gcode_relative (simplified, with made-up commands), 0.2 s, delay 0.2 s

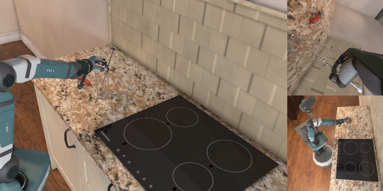R 304 583 175, 79 49 -38, -48 87 13, 0, tips 18 37 106, 19 53 108, 7 45 63. Camera 642 -645 879, -11 82 -57, 99 15 3

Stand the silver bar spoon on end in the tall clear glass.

G91 G1 X0.0 Y0.0 Z0.0 A0.0 B0.0 C0.0 S29.1
M100 (thumb) -2.1 -3.8 0.7
M100 (index) -1.0 6.7 0.0
M100 (middle) -1.0 0.6 2.8
